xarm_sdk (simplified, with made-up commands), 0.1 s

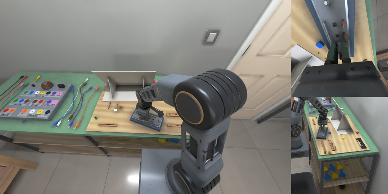R 363 185 75, 0 -1 -100, -94 34 0, 13. Base. Head 2 50. Camera 17 169 661, 64 2 -77, 4 -100 0
arm.set_servo_cartesian([363.1, 185.2, 74.8, 180.0, -0.4, -109.7])
arm.set_gripper_position(120)
base.move(0.0, 0.0, 0.0)
head.move(2.2, 50.2)

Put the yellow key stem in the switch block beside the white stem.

arm.set_servo_cartesian([363.2, 184.3, 88.7, 180.0, -0.4, -109.7])
